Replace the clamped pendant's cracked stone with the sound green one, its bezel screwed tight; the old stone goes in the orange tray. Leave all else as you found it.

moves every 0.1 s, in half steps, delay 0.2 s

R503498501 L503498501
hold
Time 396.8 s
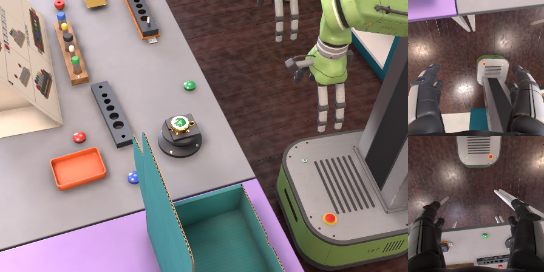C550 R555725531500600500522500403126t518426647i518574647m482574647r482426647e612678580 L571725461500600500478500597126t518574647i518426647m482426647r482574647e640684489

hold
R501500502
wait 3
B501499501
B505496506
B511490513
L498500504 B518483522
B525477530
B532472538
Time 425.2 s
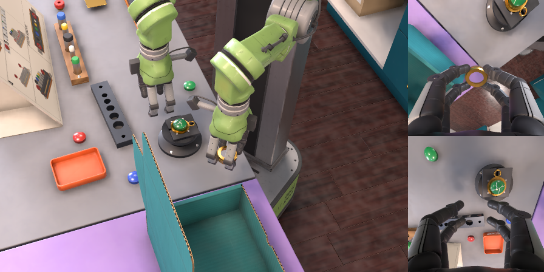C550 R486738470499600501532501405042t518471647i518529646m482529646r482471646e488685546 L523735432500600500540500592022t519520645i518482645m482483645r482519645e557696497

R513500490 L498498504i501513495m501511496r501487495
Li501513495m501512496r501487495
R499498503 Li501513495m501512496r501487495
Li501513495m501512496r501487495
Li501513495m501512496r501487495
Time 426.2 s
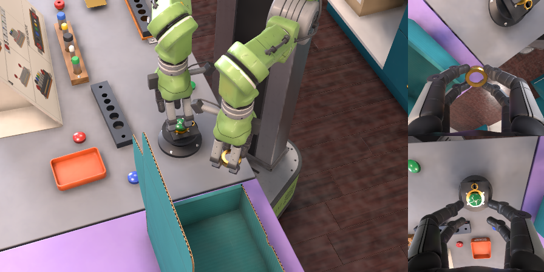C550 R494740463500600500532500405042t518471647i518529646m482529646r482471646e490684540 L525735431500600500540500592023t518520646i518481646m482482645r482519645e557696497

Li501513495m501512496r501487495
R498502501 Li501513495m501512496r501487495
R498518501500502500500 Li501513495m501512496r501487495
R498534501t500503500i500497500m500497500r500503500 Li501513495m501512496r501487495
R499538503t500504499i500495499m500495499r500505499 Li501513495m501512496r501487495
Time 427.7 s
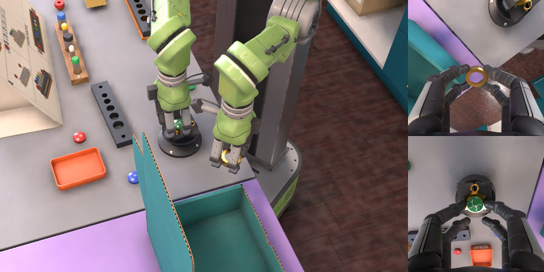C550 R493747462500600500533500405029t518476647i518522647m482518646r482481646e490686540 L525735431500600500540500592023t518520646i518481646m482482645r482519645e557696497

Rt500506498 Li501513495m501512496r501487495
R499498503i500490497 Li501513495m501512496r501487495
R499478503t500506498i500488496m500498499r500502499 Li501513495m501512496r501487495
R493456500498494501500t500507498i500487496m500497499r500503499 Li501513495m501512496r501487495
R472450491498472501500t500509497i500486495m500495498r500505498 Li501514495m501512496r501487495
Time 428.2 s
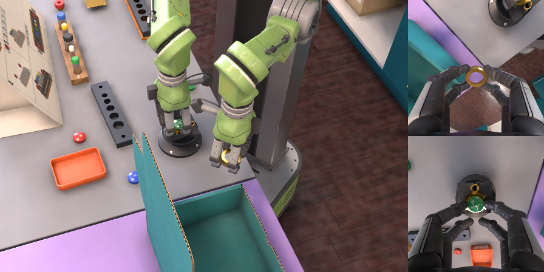C550 R493747463500600501533501405027t518479646i518522647m482512644r482487644e490686539 L525735431500600500540500592023t518520645i518481646m482482645r482519645e557696497

R448458482501446502500i500486495m500495498e485466474 Li501514495m501512496r501487495
R433476473502428503500e478464467 Li501513495m501512496r501487495
R425490468500422504500e475470466 Li501513496m501512496r501487496
R422498470499420503500 Li501513496m501512496r501487496
R422498470499418503500 Li501513495m501512496r501487495
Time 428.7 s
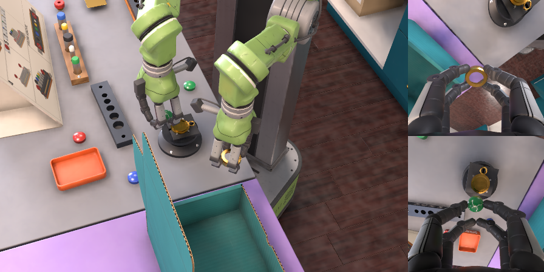C550 R484738459499600500562501421025t518479646i518520646m482507642r482492642e487680536 L525735431500600500540500592023t518520645i518481646m482482645r482519645e557696497

R423498472498418504500 Li502514495m501512496r501487495
R424498471496418505500 Li502514495m501512496r501487495
R423498472496420505500 Li502514495m502512496r502487496
R422500470497420502500 Li502514495m502512496r502487496
R419514469497428502500 Li502514495m502512496r502487496
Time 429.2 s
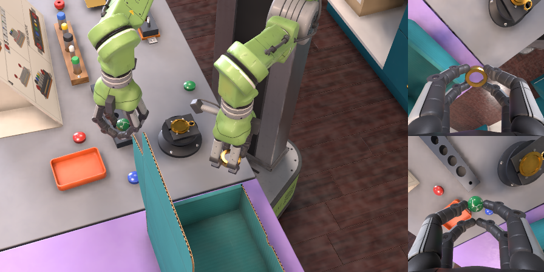C550 R462738449497600497599503490025t518479646i518520646m482507642r482492642e478674526 L524735431500600500540500592023t518520645i518481646m482482645r482519645e557696497

R419528469497438502500 Li502514495m502512496r502487495
R437534477497462502500 Li502514495m502512496r502487495
R459530485497482502500 Li502514495m502512496r502487495
R483518494 Li502514495m502512496r502487495
R497504502 Li502514495m502512496r502487495
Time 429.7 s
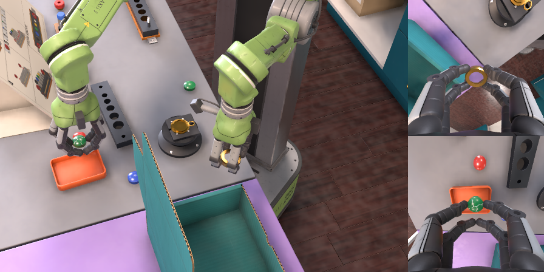C550 R443744441498600495592504540025t518479646i518520646m482507642r482492642e468668517 L524735431500600500540500592023t518520645i518481646m482482645r482519645e557696497

Li502514495m502512496r502487495
Li502514495m502512496r502487496
Li502514495m502512496r502487496
Li502514495m502512496r502487496
R500510500499502498500 Li502514495m502512496r502487495
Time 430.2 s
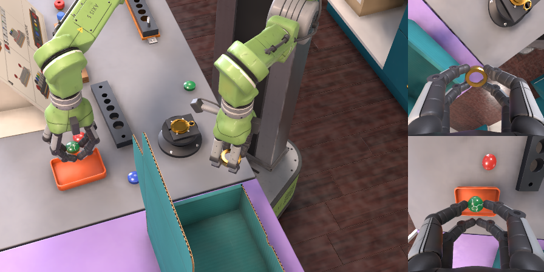C550 R441745441497600494591505541025t518479646i518520646m482507642r482492642e468668517 L525735431500600500540500592023t518520645i518481646m482482645r482519645e557696497

R500530500499506498500 Li502514495m502512496r502487495
R501546502499508498500 Li502514495m502512496r502487495
R501550502497506499500 Li502514495m502512496r502487495
R501544502 Li502514495m502512496r502487495
R502534503 Li502514495m502512496r502487495
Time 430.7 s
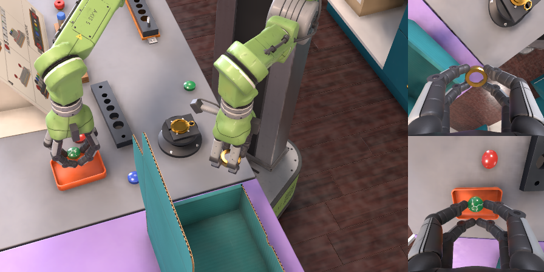C550 R441751440498600494593504538025t518479646i518520646m482507642r482492642e467669516 L524735431500600500540500592023t518520645i518481646m482482645r482519645e557696497

R502520503t500505499i500493498 Li502514495m502512496r502487495
R502508503500498500500t500499500i500499500m500499500 Li502514495m502512496r502487495
R499500503i500501500m500501500r500499500 Li502514495m502512496r502487496
Rt500499499i500502500m500502500r500498500 Li502514495m502512496r502487496
Rt500499499i500503500m500503500r500497500 Li502514495m502512496r502487495
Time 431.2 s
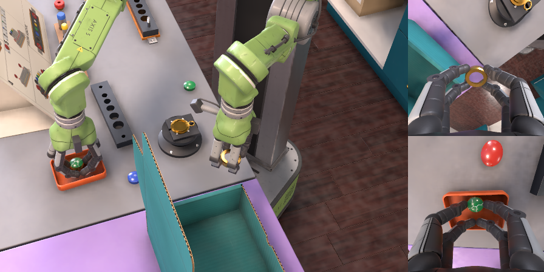C550 R442759440498600493593504537026t518478647i518520646m482507642r482492642e467669513 L524735431500600500540500592023t518520645i518481646m482482645r482519645e557696497

Rt500498499i500504500m500504500r500496500 Li502514495m502512496r502487495
Rt500495500i500508501m500513502r500488502 Li502514495m502512496r502487495
Ri500509502m500514504r500487504 Li502514495m502512496r502487495
R503486505t500498501i500510502m500513504r500488504 Li502514495m502512496r502487495
R503466505i500509502m500508503r500492503 Li502514495m502512496r502487495
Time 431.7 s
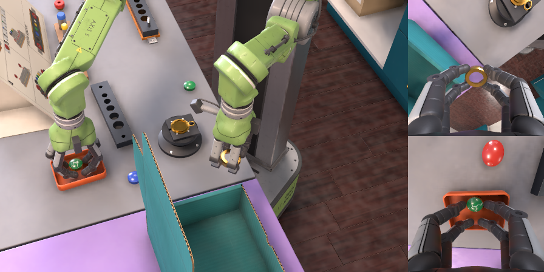C550 R441759440498600493593504537032t518475646i518522645m482512642r482487642e466669513 L524735431500600500540500592023t518520645i518481646m482482645r482519645e557696497

R499438503i500503500m500505501 Li502514495m502512496r502487495
R499416503i500498500m500504500r500496500 Li502514495m502512496r502487496
R504412519502500499500m500503500e505482520 Li502514495m502512496r502487496
R512422539506500499500t500499500i500497500r500498500 Li502514495m502512496r502487495
R519446563510500497500i500499500m500502500r500498500 Li502514495m502512496r502487495
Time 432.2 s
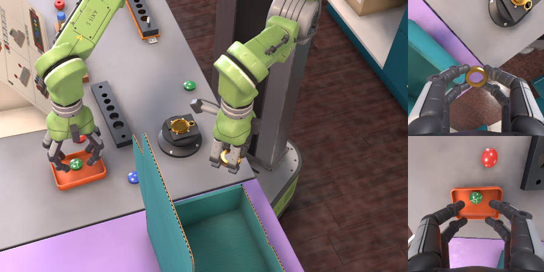C550 R442748440498600493593505537043t518472647i518531647m482526646r482474647e468670517 L524735431500600500540500592023t518520645i518481646m482482645r482519645e557696497

R525474578511500496500 Li502514495m502512496r502487495
R523494575510500497500 Li502514495m502512496r502487495
R519500559 Li502514495m502512496r502487495
R512500535 Li502514495m502512496r502487495
R504500514503500498500 Li502514495m502512496r502487496
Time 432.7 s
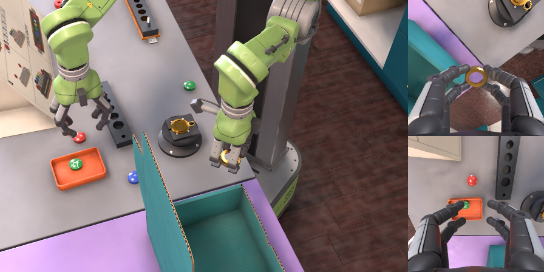C550 R447736457500600498593501537041t518472647i518529647m482529646r482471646e473672532 L525735431500600500540500592023t518520645i518481646m482482645r482519645e557696497

Li502514495m502512496r502487496
R501500502 Lt499491497i502514495m502512496r502487495
Li502514495m502512496r502487495
Li502514495m502512496r502487495 B495500495
Lt500491497i502514495m502512496r502487495 B482499483
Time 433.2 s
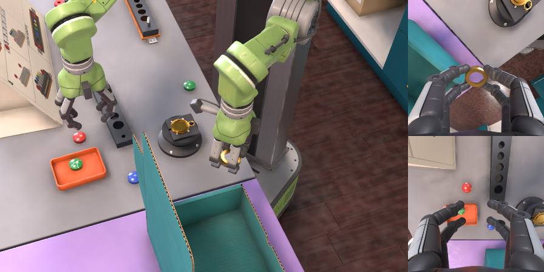C550 R448737459501600500593499537041t518472647i518529647m482529646r482471646e473672532 L524735431500600500540500592023t518520646i518481646m482482645r482519646e557696497

Li502514495m502512496r502487495 B468498470
Li502514495m502512496r502487496 B463497465
Li502514495m502512496r502487496 B470498472
Li502514495m502512496r502487496
Li502514495m502512496r502487495
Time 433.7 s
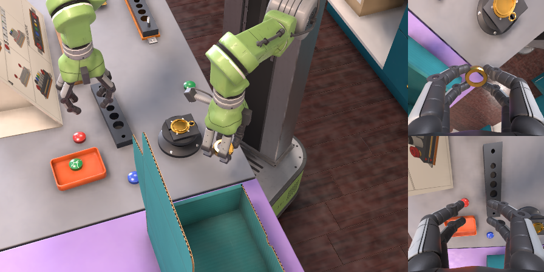C550 R446737474501600500595499531041t518472647i518529647m482529646r482471646e477672547 L521736441500600500546500589023t519520645i518481646m482482645r482519645e559696505

Li502514495m502512496r502487495
Li502514495m502512496r502487495
Li502514495m502512496r502487495
Li502514495m502512496r502487495
R508488518 Li502514495m502512496r502487495
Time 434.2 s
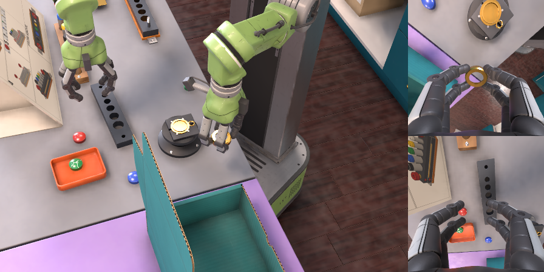C550 R446737479501600500596499529041t518472647i518529647m482529646r482471646e478672550 L519736443501600500548500588023t519520645i518481646m482482645r482519645e559696507

Li502514495m502512496r502487495
Li502514495m502512496r502487495
Li502514495m502512496r502487495
R497504495 Li502514495m502512496r502487495
R513500506500506500500 L504498491i502514495m502512496r502487496
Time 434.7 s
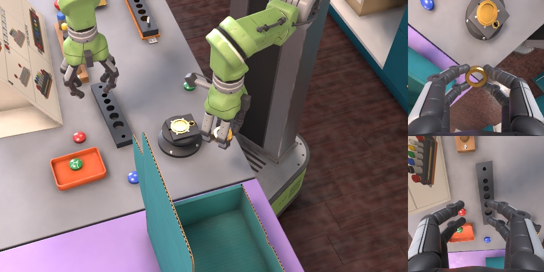C550 R447736481501600500596499529041t518472647i518529647m482529646r482471646e478672551 L521735446500600499548501588023t519520645i518481646m482482645r482519645e559696507

R537498520500518500500 L511492479i502514495m502512496r502487496
R567502535500534500500 L516490465t499491497i502514495m502512496r502487495
R589510545500546500500 L520494451i502514495m502512496r502487495
R604518550500554500500 L517498450i502514495m502512496r502487495
R610520548502558499500 L512500458t499489496i502516494m502514495r502485494
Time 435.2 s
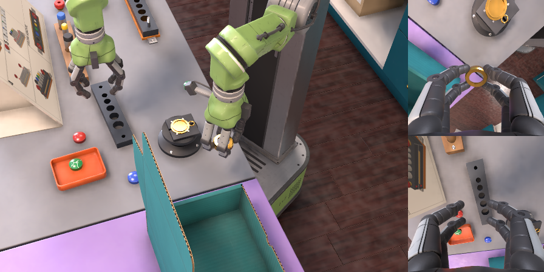C550 R453737483501600500599499516041t518472647i518529647m482529646r482471646e482675555 L521735440500600500548500588023t519520645i518481646m482482645r482519646e558695504

R613522549502560499500 L506498475t499488496i502518493m502517494r502483494
R614520551502562499500 L502498492t499486495i502520492m502519493r502481493
R613520554501556497500 Lt500491497i502514495m502512496r502488496
R605518552501548497500 Li502514495m502512496r502488496
R583516542501532497500 Li502514495m502512496r502488496
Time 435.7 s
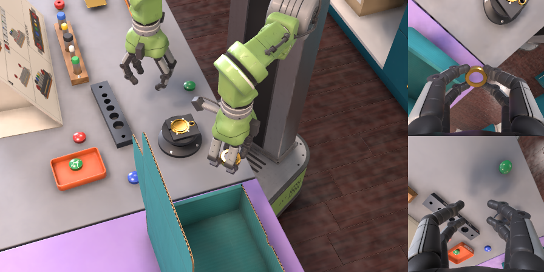C550 R481742495500600500594500465041t518472647i518529647m482529646r482471646e494684572 L524735430500600500548500588022t518520645i518481646m482482645r482519645e557694497

R561512529502518499500 Lt499491497i502514495m502512496r502487495
R535508516 Li502514495m502512496r502487495
Li502514495m502512496r502487495
R502500503499500498500 Li502514495m502512496r502487495
Li502514496m502512496r502487496
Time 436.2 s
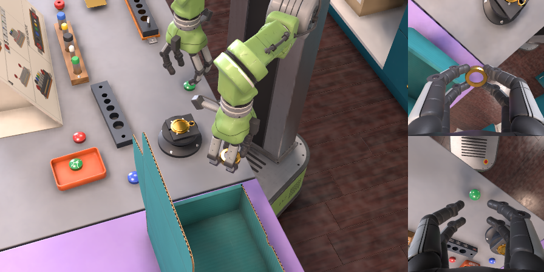C550 R501745504500600500582500442041t518472647i518529647m482529646r482471646e498688581 L524735431500600500548500588022t519520646i518481646m482482645r482519645e557694497

Li502514496m502512496r502487496
R501498502 Li502514495m502512496r502487496
Li502514495m502512496r502487496
Li502514495m502512496r502487496
R501502502 L501502502i502514495m502512496r502487495
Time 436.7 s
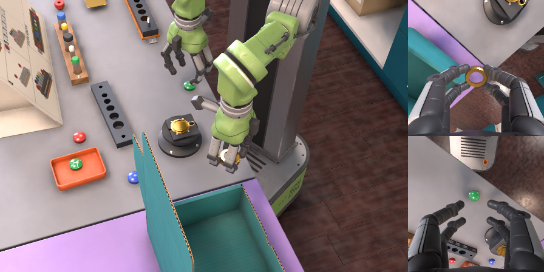C550 R501746504501600500582499442041t518472647i518529647m482529646r482471646e498688581 L524735431500600500548500588023t518520646i518481646m482482646r482519646e557694497

Li502514495m502512496r502487495
R501502502 Li502514495m502512496r502487495
Li502514495m502512496r502488496
Li502514495m502512496r502488496
R499504503 L499498503i502514495m502512496r502488496
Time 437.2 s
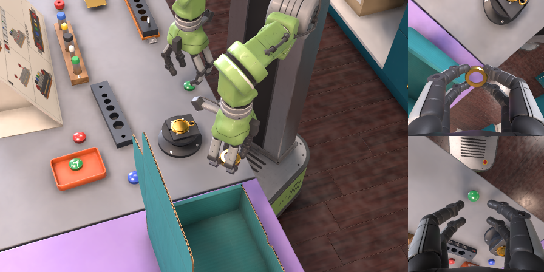C550 R501746504501600500582499442041t518472647i518529647m482529646r482471646e498688581 L524735431500600500548500588023t518520646i518481646m482482646r482519646e557694498

R496522505 Li502514495m502512496r502488496
R495542508500502500500 Li502514495m502512496r502487496
R495554508e499508503 Li502514495m502512496r502487496
R496554505500502500500t500502500i500498500m500498500r500502500 Li502514494m502512495r502487495
R498544504t500504499i500494499m500495499r500505499 Li502514494m502512495r502487495
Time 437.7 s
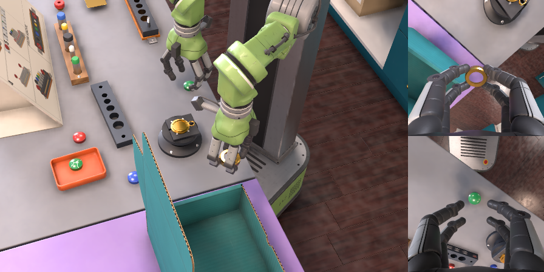C550 R501752505501600500581500442041t518472647i518529647m482529646r482471646e498689582 L524735431500600500548500588023t518520646i518481646m482482646r482519646e557694498

R499530503498500501500t500503500i500497500m500498500r500502500 Li502514495m502512496r502487495
R500514504498498501500t500505500i500495500m500493500r500507500 Li502514495m502512496r502487495
R501504502i500495500m500496500r500504500 Li502514495m502512496r502487495
R500504504500498500500t500504500m500496500 Li502514495m502512496r502487495
Rt500505500i500495500m500496500r500504500 Li502514495m502512496r502487495
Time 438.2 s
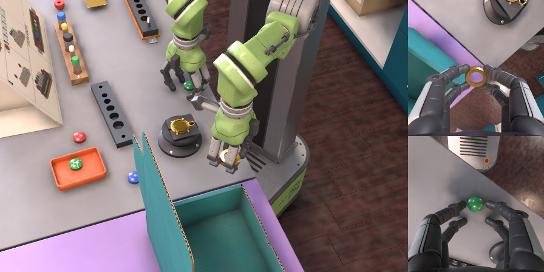C550 R500760505500600500581500442032t518476646i518524646m482524646r482475646e498691582 L524735431500600500548500588023t518520646i518481646m482482645r482519646e557694498

Ri500495500m500496500 Li502514495m502512496r502488495
Rt500499500i500500501m500496500r500504500 Li502514495m502512496r502488495
R500498504t500502499i500497499m500499500r500501500 Li502514495m502512496r502487496
R500478504t500505498i500492497m500495498r500505498 Li502514495m502512496r502487496
R499448503t500510497i500487496m500490497r500510497 Li502514495m502512496r502487496
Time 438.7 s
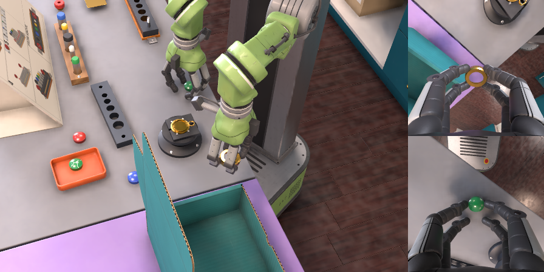C550 R500760504501600500582500442028t518479647i518523647m482518646r482481646e498691581 L524735431500600500548500588023t518520646i518481646m482482645r482519645e557694498

R499412498500502500500t500510497i500486496m500489496r500511496 Li502514495m502512496r502487495
R497396488500506500500t500510497i500486496 Li502514495m502512496r502487495
R491408450500522500500t500510497 Li502514495m502512496r502487495
R485436409501540502500 Li502514495m502512496r502487496
R481462381503550501500 Li502514495m502512496r502487496
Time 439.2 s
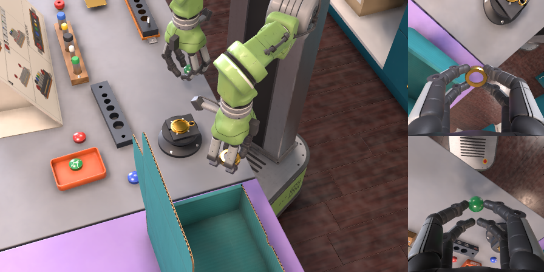C550 R500742503501600499580499440025t518480646i518521646m482508642r482491642e498687581 L524735431500600500548500588023t518520646i518481646m482482645r482519645e557694498

R479478375502554499500 Li502514495m502512496r502487496
R481486381500552500500 Li502514495m502512496r502487495
R482486395498548501500 Li502514495m502512496r502487495
R486488422496536500500 Li502514495m502512496r502487495
R491490450496524500500 Li502514495m502512496r502487495
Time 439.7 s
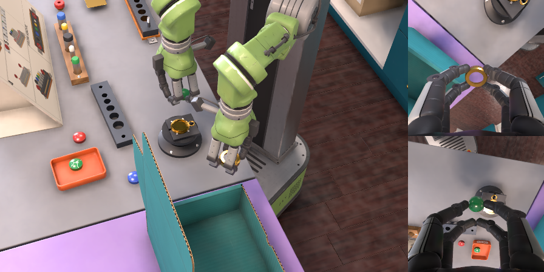C550 R494735470500600502542502409025t518481646i518521646m482507642r482492642e496678546 L524735430500600500548500588023t518520646i518481646m482482645r482519646e557694498

R497496479 Li502514495m502512496r502487496
R498498497497504499500 Li502514495m502512496r502488496
Li502514495m502512496r502488496
Li502514495m502512496r502487495
Li502514495m502512496r502487495
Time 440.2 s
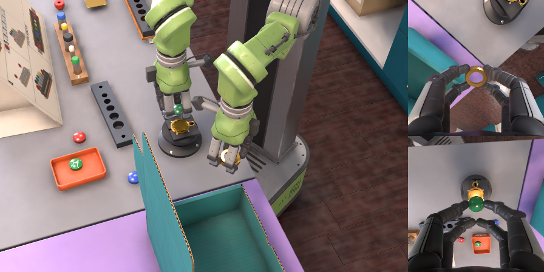C550 R493734463501600501532501405025t518481646i518521646m482507642r482492642e496675540 L524735431500600500548500588023t518520646i518481646m482482645r482519646e557694498

Li502514495m502512496r502487495
Li502514495m502512496r502487495
R500498504 Li502514495m502512496r502487496
Li502514495m502512496r502488496
Li502514495m502512496r502488496
Li502514495m502512496r502487495
Li502514495m502512496r502487495
R500510504 Li502514495m502512496r502487495
R500530504 Li502514496m502512496r502487496
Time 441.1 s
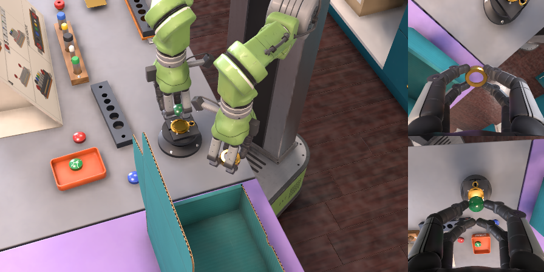C550 R493734463501600500532500405025t518481646i518521646m482507642r482492642e496675540 L524735431500600500548500588023t518520646i518481646m482482645r482519646e557694498

R501546506 Li502514496m502512496r502487496
R500552504 Li502514495m502512496r502488496
R502546503 Li502514495m502512496r502487496
R502532503t500509497 Li502514495m502512496r502487496
R499516503t500504499i500493498 Li502514495m502512496r502487496
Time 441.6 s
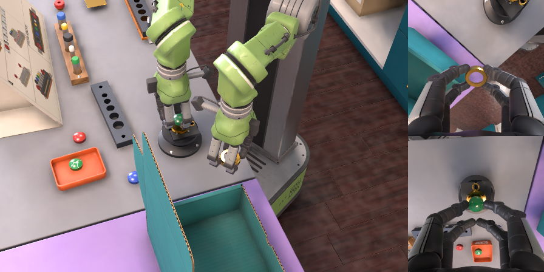C550 R493744463501600501532501405025t518481646i518521646m482507642r482492642e496678540 L524735431500600500548500588023t518520646i518481646m482482645r482519646e557694498

R499504503498498501500t500499500i500500501 Li502514495m502512496r502487495
Ri500501500m500501500r500499500 Li502514495m502512496r502487495
R500502504500500500500t500499500i500502500m500502500r500498500 Li502514495m502512496r502487495
R500502504500502500500t500499500i500503500m500503501r500497501 Li502514495m502512496r502488496
Rt500497499i500504500m500504500r500496500 Li502514495m502512496r502488496
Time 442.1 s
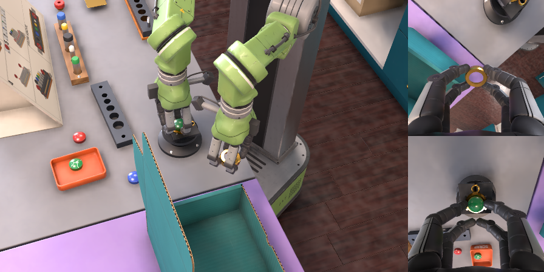C550 R493747463500600500533500405028t518478647i518522646m482508642r482491642e496679540 L524735431500600500548500588023t518520646i518481646m482482645r482519646e557694498

Rt500492500i500510501m500514503r500487503 Li502514495m502512496r502488496
Rt500493500i500511501m500515503r500486503 Li502514495m502512496r502488496
Rt500497500m500514503r500487503 Li502514495m502512496r502488496
R499490503t500499500i500502500m500510502r500491502 Li502514495m502512496r502488496
R499468503t500494500i500505500m500511501r500489501 Li502514495m502512496r502488496
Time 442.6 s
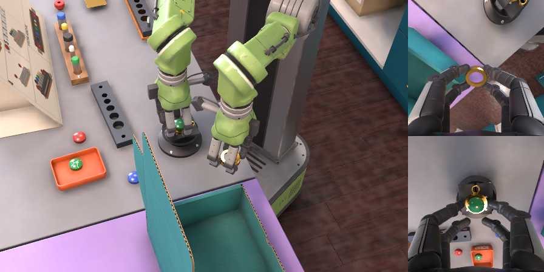C550 R494747463500600500532500405043t518471647i518531647m482521645r482479645e496679540 L524735431500600500548500588023t518520646i518481646m482482645r482519646e557694498

R488448507t500496500i500501500m500507501r500493501 Li502514495m502512496r502488496
R456448517t500492500i500507500m500510500r500490500e482482508 Li502514495m502512496r502488496
R424460529t500498500i500502500m500504500r500496500 L494498510500498500500i502514495m502512496r502488496
R403476537t500493500i500507500m500508500r500492500 L481498527500494500500i502514495m502512496r502488496
R397488538t500490500i500510500m500510500r500489500 L463500548500488500500i502514495m502512496r502488496
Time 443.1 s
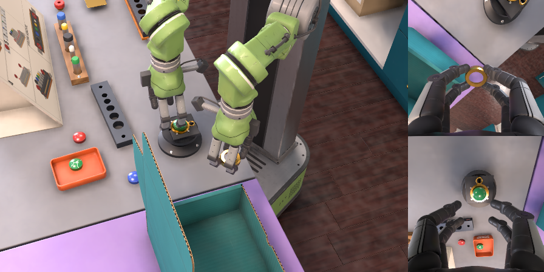C550 R485737466500600500532500405056t518464647i518537647m482535646r482465646e493677543 L524735431500600500548500588023t518520646i518481646m482482645r482519646e557694498

R394496540i500508500 L448500568500482500500i502514495m502512496r502488496
R395496539 L437502582500480500500i502514495m502512496r502488496
R397494538m500503500 L434504588500478500500i502515494m502513495r502487495
R407494535 L434504588500476500500t499489496i502517493m502515494r502485494
R428496527 L433504587500478500500t499487495i502520492m502518493r502482493
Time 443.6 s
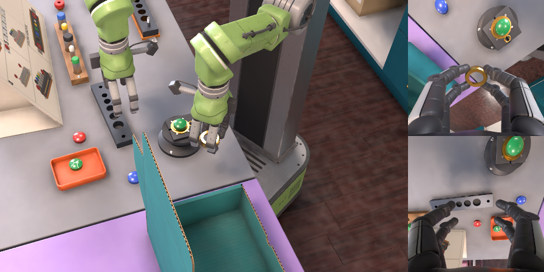C550 R461736474501600500532500405074t518455647i518545647m482544646r482455646e485678548 L512736446500600499536500593023t518520646i518481646m482482645r482519646e556696505

R450496518 L441508577501480502500i502521491m502519492r502481492
R476498510 L462520553503486501500t499486495i502520491m502519493r502481492
L481526527503492501500i502520491m502518493r502481492
L494518510t499487495i502519492m502517493r502482493
Lt499489496i502516494m502515495r502484494
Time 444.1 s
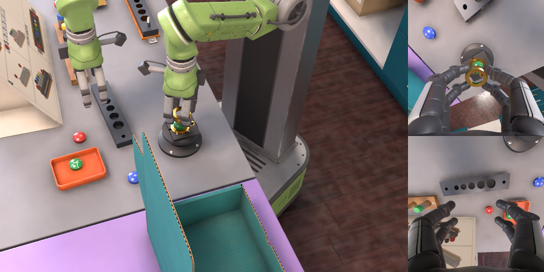C550 R447735479501600500532500405074t518455647i518545647m482545647r482455646e478677549 L498739464501600500520500598022t518520646i518482646m482482645r482519645e554699512

L501498502t499491497i502513495m502511496r502488496
Li502513495m502511496r502488496
L501502502i502514495m502512496r502488496
L503518501i502514495m502512496r502488495
L503530501i502514495m502512496r502488495
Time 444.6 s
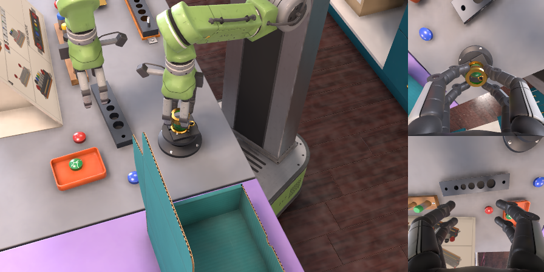C550 R447735479500600500532500405074t518455647i518545647m482545647r482455646e478677549 L497741464501600500519500598023t518520646i518481646m482482645r482519646e554699512

L503530501i502514495m502513496r502487495
L501520502498502501500t500490496i502515494m502513495r502486495
L501508502498508501500t500491497i502514495m502512496r502488496
L502502503500520500500t499490496i502516494m502514495r502486495
L502500503500548500500t499488496i502518493m502516494r502483494
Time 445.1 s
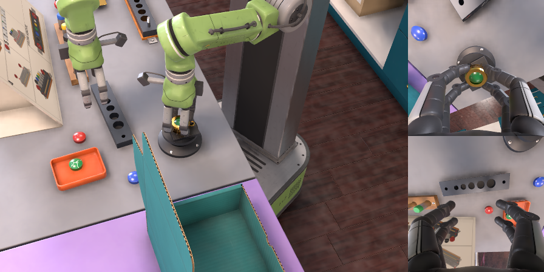C550 R447735479500600500532500405074t518455647i518545647m482545647r482455646e478677549 L498747464500600500521500598022t519520645i518481646m482482645r482519645e555701513

L502500503500574500500t499487495i502520492m502519493r502481493
L502500503500586500500i502521492m502519493r502481493
L502500503500576500500i502521492m502519493r502481493
L502500503500546500500i502521492m502519493r502481493
Li502520492m502519493r502482493
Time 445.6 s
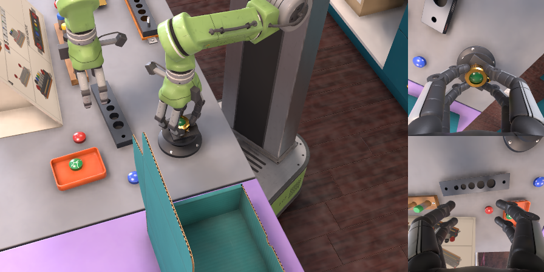C550 R447735479500600500532500405074t518455647i518545647m482545647r482455646e478677549 L498747464500600500568500574022t518519645i518481646m482482645r482518645e555700513

Li502520492m502519493r502482493
Li502520492m502519493r502482493
L502500503500514500500i502520492m502519493r502482493
L502500503500558500500i502520492m502519492r502482493
L502500503500600500500i502520492m502519492r502482493
